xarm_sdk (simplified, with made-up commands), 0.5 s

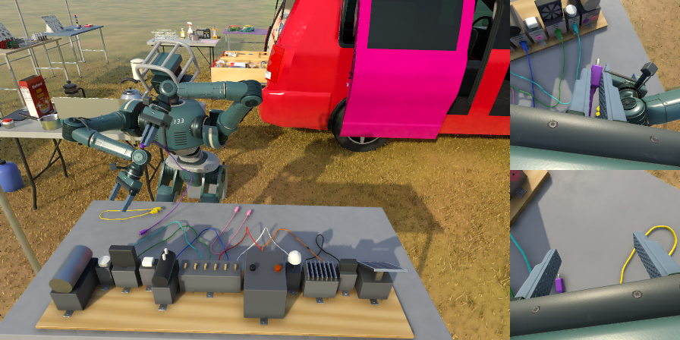R 464 -63 122, 56 -32 -77, -48 -87 1, 90. L 415 80 391, 60 -24 -76, -37 -93 0, 12. Base. Camera 1287 701 894, -83 -20 -52, -25 97 2
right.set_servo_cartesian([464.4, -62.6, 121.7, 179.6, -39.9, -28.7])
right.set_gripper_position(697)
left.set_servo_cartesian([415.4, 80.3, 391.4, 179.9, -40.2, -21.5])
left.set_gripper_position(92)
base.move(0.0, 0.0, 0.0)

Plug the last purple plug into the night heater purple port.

right.set_servo_cartesian([464.6, -62.7, 121.8, 179.6, -40.0, -28.6])
left.set_servo_cartesian([415.4, 80.2, 391.5, 180.0, -40.2, -21.6])
left.set_gripper_position(0)
